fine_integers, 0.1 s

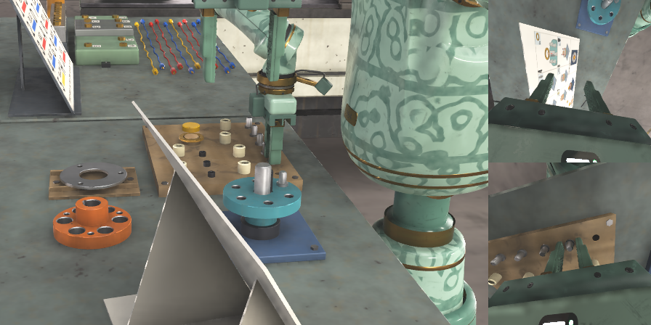R 256 -96 17, 0 0 -100, -3 100 0, 24. L 411 384 303, -1 -9 -100, -100 -1 1, 59. Base. Camera 565 1196 515, -18 -91 -36, -98 18 4
25622,-9617,1739,433,-31398,49,2396,41121,38435,30283,21866,-21552,912,5928,0,0,0

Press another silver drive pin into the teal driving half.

25615,-9637,1769,430,-31426,78,0,41122,38449,30275,21865,-21549,912,5928,2,1,0
